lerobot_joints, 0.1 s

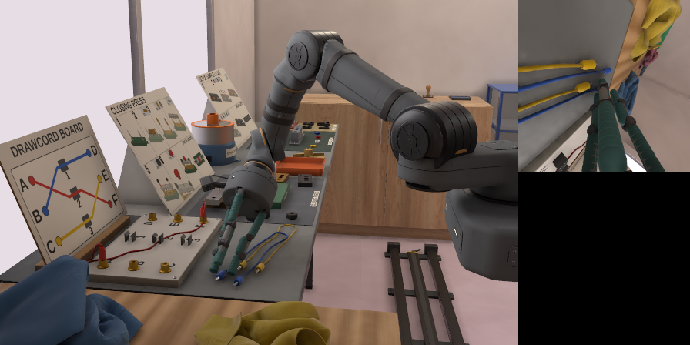R joints -27 66 59 94 25 82 31, 553 51 26, 14 79 -59, -80 44 40, 25. Torso joints 700. Base. Camera 297 1024 457, 18 -95 -25, -98 -19 0
{"j1.pos": -26.6, "j2.pos": 65.8, "j3.pos": 59.4, "j4.pos": 93.9, "j5.pos": 25.3, "j6.pos": 82.0, "j7.pos": 30.9, "grip.pos": 20, "t1.pos": 700.0, "forward.pos": 0.0, "left.pos": 0.0, "turn_left.pos": 0.0}

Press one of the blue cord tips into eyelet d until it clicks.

{"j1.pos": -26.9, "j2.pos": 65.9, "j3.pos": 60.2, "j4.pos": 93.8, "j5.pos": 26.2, "j6.pos": 81.2, "j7.pos": 30.7, "grip.pos": 20, "t1.pos": 700.0, "forward.pos": 0.0, "left.pos": 0.0, "turn_left.pos": 0.0}
